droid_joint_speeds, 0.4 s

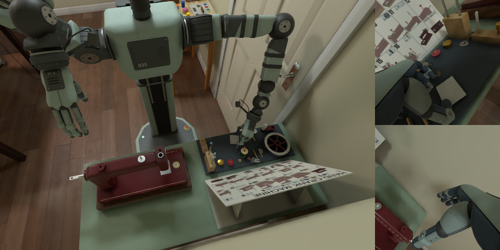R joints 161 38 65 111 78 -24 -21, 438 -184 478, 0 0 -100, 100 0 0, 81, tips 13 -10 103, 18 89 104, 3 90 105, -11 90 102. L joints 124 72 0 108 -8 -8 -77, 381 331 32, -11 -32 -94, -95 33 0, 32, tips 13 -9 91, 13 -70 92, 5 -37 62, -8 -34 56. Torso joints 782. Base. Camera 750 -7 849, -52 13 -85, 24 97 0

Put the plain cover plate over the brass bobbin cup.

[0.00, 0.00, 0.00, 0.00, 0.00, 0.00, 0.00, 0.00, 0.000, 0.000, 0.000, 0.000, 0.000, 0.000, 0.000, 0.000, 0.000, 0.000, 0.000, 0.000, -0.22, -0.03, 0.13, -0.07, -0.09, 0.00, 0.01, 0.61, 0.000, 0.000, 0.000, 0.000, 0.000, 0.000, 0.000, 0.000, 0.000, 0.000, 0.000, 0.000, 0.000, 0.000, 0.000, 0.000]
